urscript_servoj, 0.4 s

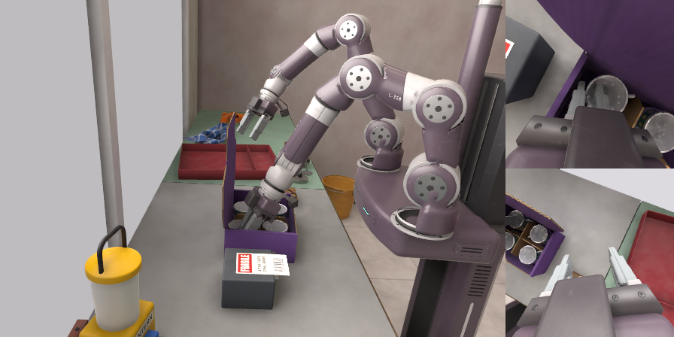R joints 27 27 -13 119 49 43 -102, 486 -277 225, 44 35 -83, 63 -78 1, 66. L joints -24 7 57 90 -80 21 121, 461 93 53, 46 18 -87, 36 -93 1, 19. Torso joints 618. Base. Camera 418 953 566, 3 -93 -36, -100 -6 6
servoj([0.4692, 0.4697, -0.2314, 2.0777, 0.8510, 0.7443, -1.7729]) # right
rq_move(77) # right
servoj([-0.4263, 0.1195, 0.9990, 1.5743, -1.3978, 0.3642, 2.1176]) # left
rq_move(204) # left
set_torso([0.618])
set_base([0.000, 0.000, 0.0000])

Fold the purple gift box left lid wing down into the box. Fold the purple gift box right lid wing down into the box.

servoj([-0.4268, 0.1071, 0.8856, 1.6616, -1.2999, 0.3737, 2.0114]) # left
